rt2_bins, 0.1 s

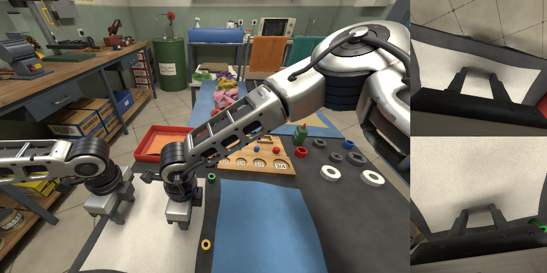R 317 51 13, 0 0 -100, 100 -8 0, 49. L 331 220 13, 0 0 -100, 100 -9 0, 51. Base. Head 0 39. Camera 125 0 439, 78 0 -63, 0 -100 0

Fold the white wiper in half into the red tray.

0 128 128 128 128 128 128 141 128 128 128 128 128 128 141 128 128 128 128 128
